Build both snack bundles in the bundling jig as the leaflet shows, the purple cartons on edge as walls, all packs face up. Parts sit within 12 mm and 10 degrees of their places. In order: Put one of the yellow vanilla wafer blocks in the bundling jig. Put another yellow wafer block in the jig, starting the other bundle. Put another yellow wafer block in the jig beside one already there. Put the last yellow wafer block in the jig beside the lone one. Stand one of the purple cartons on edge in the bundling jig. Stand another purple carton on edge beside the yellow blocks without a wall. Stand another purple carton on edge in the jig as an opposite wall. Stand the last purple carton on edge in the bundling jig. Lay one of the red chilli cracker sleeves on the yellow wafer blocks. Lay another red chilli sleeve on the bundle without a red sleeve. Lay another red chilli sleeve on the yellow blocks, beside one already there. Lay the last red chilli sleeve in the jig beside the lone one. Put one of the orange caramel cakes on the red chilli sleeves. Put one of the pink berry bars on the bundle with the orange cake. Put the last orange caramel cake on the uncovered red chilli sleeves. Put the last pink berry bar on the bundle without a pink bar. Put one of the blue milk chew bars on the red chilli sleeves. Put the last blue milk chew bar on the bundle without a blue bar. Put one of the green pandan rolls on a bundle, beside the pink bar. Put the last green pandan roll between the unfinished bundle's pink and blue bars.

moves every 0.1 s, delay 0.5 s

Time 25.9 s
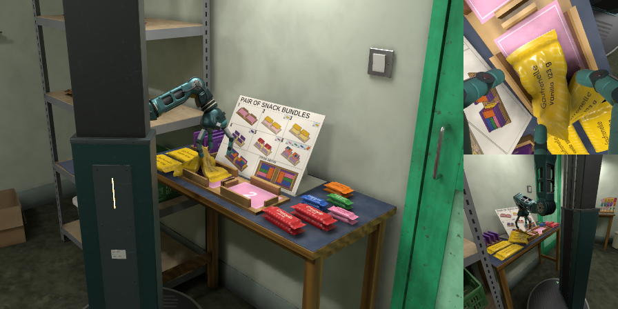C520 R487657683500600500404500529095t500443653i547527652m452528652e415612654

R501504499t500512500i489494500m511494500
R501504499t500512500i491495500m510494500
R501503499t500512500i495497500m505497500
R501503499t500506500i499499500
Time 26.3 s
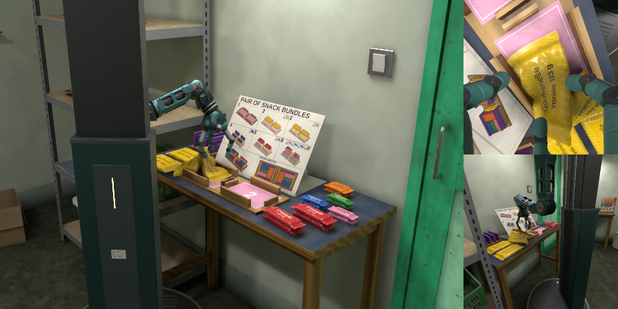C520 R488659683500600501404500529071t500450653i535520653m464521653e415612654

R501504499t500504499i493496498m506496498
R501506500t500502500i499499500m501499500
R500508500t500502499i498499499m502499499
R500509500t500507499i495497498m506497498
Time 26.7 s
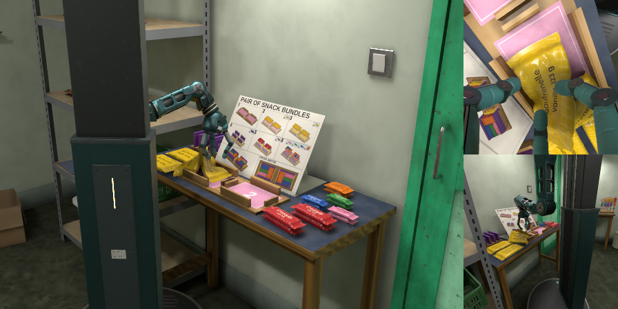C520 R488660683500600500404500529043t500465653i524514653m476514653e415612654

R500509500t500503500i501501500m499501500
R500508500t500502499i497498499m503498499
R500509500t500499501i504502502m496502502
R500509500
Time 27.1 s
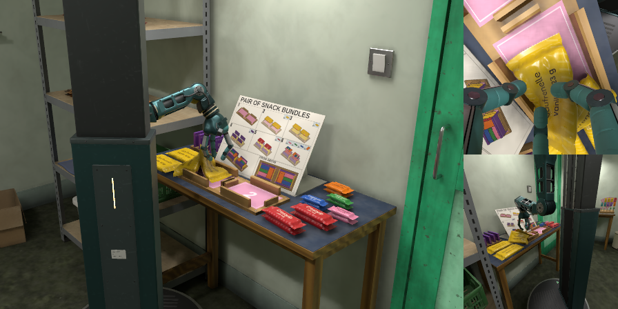C520 R489663683500600501404500529034t500472652i520512652m479512652e415612654

R500509500m497502501
R500509500
R500508500
R500508500
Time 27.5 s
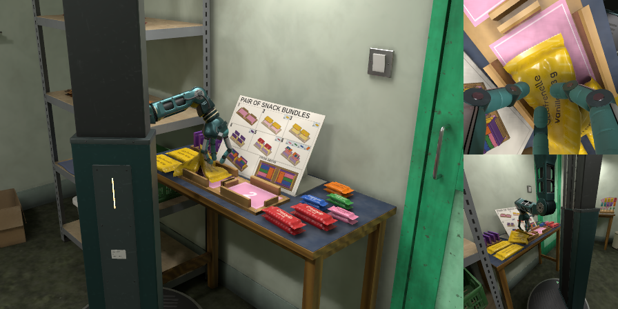C520 R489666683500600500404500529029t500475651i519511651m481511651e415612654

R500509500
R500509500
R500508499
R502505496
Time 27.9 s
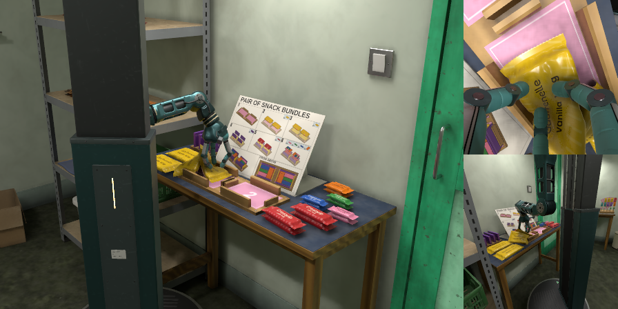C520 R489670683500600500404500529034t500475653i522512653m478512652e415612654

R503503492
R504501490
R504500490
R504500490
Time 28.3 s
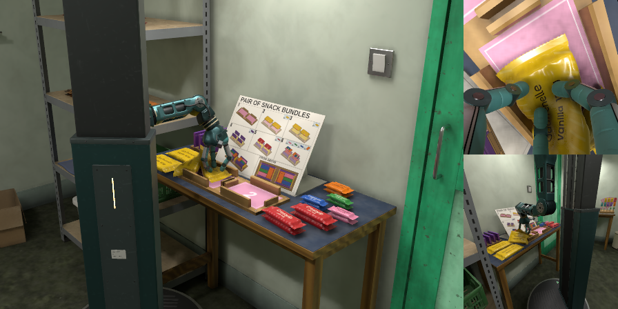C520 R489674683500600500404500529034t500475653i522512653m478512652e415612654

R504501490
R504501489
R504500490i501501500
R504500490
